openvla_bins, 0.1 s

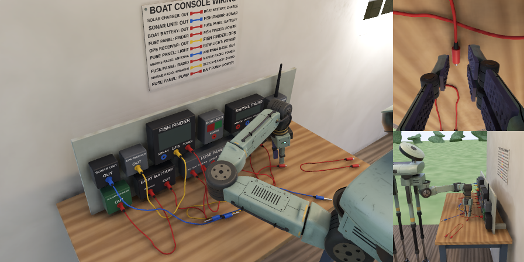R 341 107 1260, 19 74 64, -17 -62 77, 23. Base. Camera 853, 1 -83 -56

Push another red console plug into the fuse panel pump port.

128 133 132 128 128 128 49 128 128 128
